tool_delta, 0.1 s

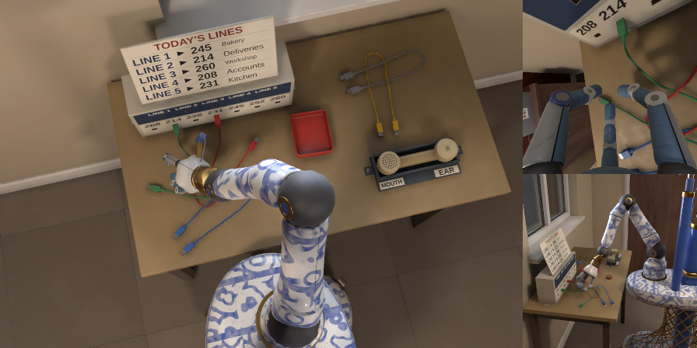R -225 1423 378, -53 77 36, 64 64 -42, 27, tips 0 -22 147, 18 11 147, -19 11 147. Base. Camera 1510, -1 97 25, 100 1 0

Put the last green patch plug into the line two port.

R481514504507478477501t500500500i500499500m499500500 B500500500
